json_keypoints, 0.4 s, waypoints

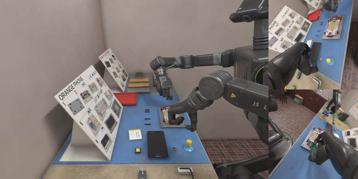R 439 -18 55, -22 2 -98, -25 97 8, 12, tips 17 28 107, 17 65 108, 6 45 63, -10 43 56, -22 42 51. L 379 333 107, 0 0 -100, -83 55 0, 14, tips 17 -26 106, 17 -67 107, 6 -44 74, -10 -40 66, -22 -39 60. Base. Camera 399 875 470, 25 -90 -37, -97 -25 -5
{"right": {"points": [465.1, -21.0, 172.1, 442.9, -33.7, 53.8, 435.0, -3.0, 56.2], "thumb": [17.4, 27.9, 106.7], "index": [17.4, 64.7, 108.3], "middle": [6.1, 44.9, 62.8], "ring": [-10.0, 43.2, 55.8], "little": [-21.9, 42.1, 50.9]}, "left": {"points": [379.1, 333.1, 226.8, 364.5, 342.4, 106.8, 393.2, 323.5, 106.8], "thumb": [17.0, -26.0, 106.3], "index": [17.4, -67.1, 107.4], "middle": [6.4, -43.6, 74.3], "ring": [-9.6, -40.4, 66.5], "little": [-21.7, -39.2, 59.6]}, "base": [0.0, 0.0, 0.000]}

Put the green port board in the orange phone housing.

{"right": {"points": [448.2, 14.6, 147.1, 417.0, 9.9, 30.9, 413.0, 29.4, 32.9], "thumb": [17.4, 33.7, 103.6], "index": [18.5, 56.7, 105.0], "middle": [6.2, 44.9, 62.7], "ring": [-10.0, 43.6, 55.6], "little": [-21.3, 41.4, 51.5]}, "left": {"points": [379.1, 333.2, 226.8, 364.3, 342.7, 106.8, 393.4, 323.4, 106.8], "thumb": [17.0, -25.9, 106.3], "index": [17.2, -66.3, 107.5], "middle": [6.4, -43.6, 74.5], "ring": [-9.6, -40.4, 66.6], "little": [-21.4, -39.2, 58.9]}}
